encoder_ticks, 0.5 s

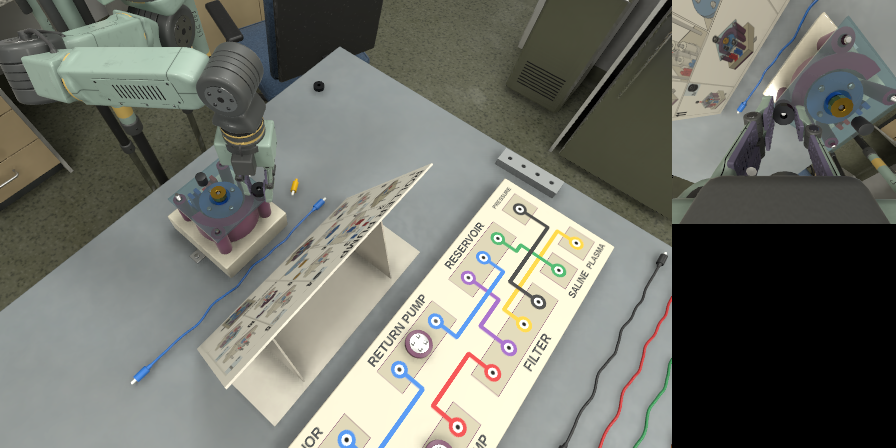R joints 68 114 -76 90 -65 102 -102, 703 -147 144, 0 0 -100, -76 -65 -1, 26. Torso joints 602. Base. Camera 1075 -373 783, -30 37 -88, 74 67 3
2816,3350,1181,3075,1312,3210,888,26,602,0,0,2048

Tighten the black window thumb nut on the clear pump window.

2821,3377,1158,3075,1334,3187,1562,0,601,0,0,2048
